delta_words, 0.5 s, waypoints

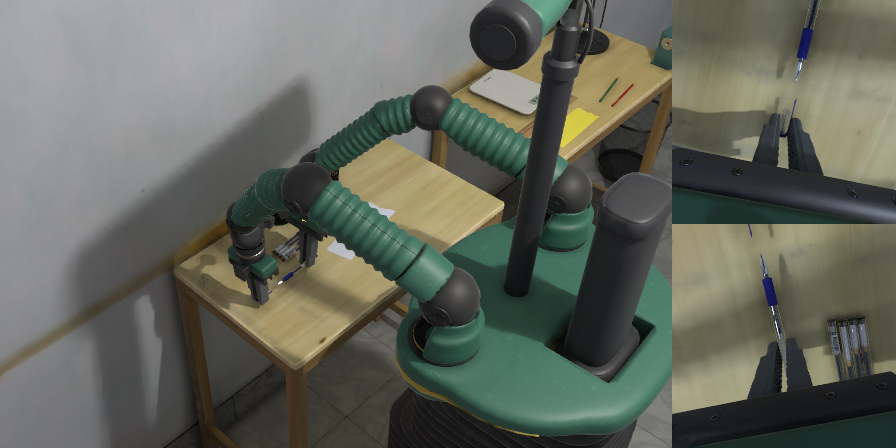R -62 1426 1490, -7 99 -8, -75 0 66, 8. L -167 1428 1370, 7 99 8, 75 -1 -66, 12. Camera 1460, 0 66 75, 100 -1 0

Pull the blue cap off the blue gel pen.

R down 19 tipaway 0 open 22 L right 1 down 18 tipaway 0 open 20
